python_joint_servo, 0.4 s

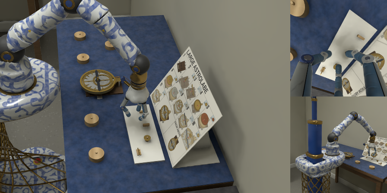R joints 9 42 -17 94 16 47 -33, 525 -182 87, -1 0 -100, 100 0 -1, 42, tips 0 -29 146, 25 15 147, -25 15 146. Torso joints 531. Base. Camera 265 -1357 1266, 18 72 -67, 98 -19 6
arm.servo_j([0.164, 0.734, -0.294, 1.645, 0.272, 0.813, -0.576])
arm.gripper.move(0.042)
arm.move_thumb(0.000, -0.029, 0.146)
arm.move_index(0.025, 0.015, 0.147)
arm.move_middle(-0.025, 0.015, 0.146)
torso.move(0.531)
base.move(0.000, 0.000, 0.000)

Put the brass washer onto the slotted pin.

arm.servo_j([0.301, 0.897, -0.282, 1.357, 0.273, 0.926, -0.646])
arm.move_index(0.025, 0.014, 0.147)
arm.move_middle(-0.025, 0.014, 0.146)
